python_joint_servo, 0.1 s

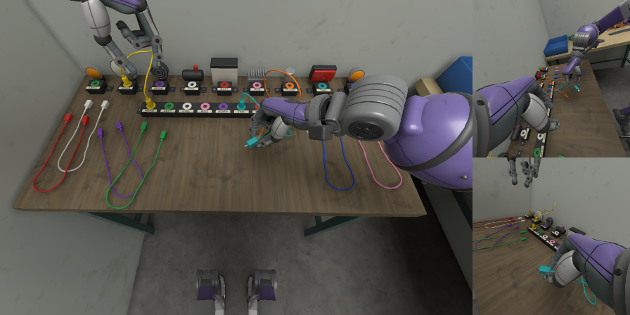R joints 67 56 -57 133 53 -52 49, 399 -46 116, -13 40 -91, 88 47 9, 2, tips 16 35 124, 16 58 124, 6 45 63, -10 43 56. L joints 117 61 -78 105 119 -72 -18, 451 159 265, -23 -10 -97, -41 91 0, 14, tips 15 -26 124, 15 -67 126, 6 -44 75, -10 -40 66. Torso joints 421. Base. Head 0 62. Camera 155 0 483, 47 0 -88, 0 -100 0
right.servo_j([1.161, 0.983, -0.988, 2.325, 0.923, -0.913, 0.849])
right.gripper.move(0.002)
right.move_thumb(0.016, 0.035, 0.124)
right.move_index(0.016, 0.058, 0.124)
right.move_middle(0.006, 0.045, 0.063)
right.move_ring(-0.010, 0.043, 0.056)
left.servo_j([2.043, 1.070, -1.360, 1.826, 2.074, -1.254, -0.323])
left.gripper.move(0.014)
left.move_thumb(0.015, -0.026, 0.124)
left.move_index(0.015, -0.067, 0.126)
left.move_middle(0.006, -0.044, 0.075)
left.move_ring(-0.010, -0.040, 0.066)
torso.move(0.421)
base.move(0.000, 0.000, 0.000)
head.move(0.001, 1.080)

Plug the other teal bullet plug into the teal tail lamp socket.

right.servo_j([1.237, 1.072, -1.000, 2.287, 1.140, -0.875, 0.563])
right.gripper.move(0.000)
right.move_thumb(0.018, 0.052, 0.118)
right.move_index(0.019, 0.042, 0.118)
right.move_ring(-0.010, 0.042, 0.056)
left.servo_j([2.043, 1.070, -1.360, 1.825, 2.073, -1.255, -0.323])
left.gripper.move(0.015)
left.move_middle(0.006, -0.044, 0.074)
